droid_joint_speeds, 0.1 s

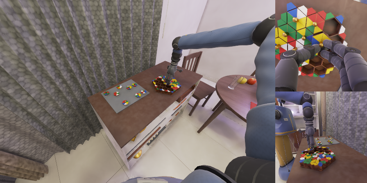R joints 114 45 -131 85 -68 21 -3, 844 -461 96, -3 4 -100, -64 77 5, 2, tips 0 -13 175, 15 13 178, -15 9 176. Torso joints 660. Base. Head -10 42. Camera 139 -22 662, 73 -13 -67, -17 -98 0

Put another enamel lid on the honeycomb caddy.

[0.00, 0.00, 0.00, 0.00, 0.00, 0.00, 0.00, 1.00, 0.000, 0.000, 0.000, 0.000, 0.000, 0.000, 0.000, 0.000, 0.000, 0.000, 0.000, 0.000, 0.00, 0.00, 0.00]
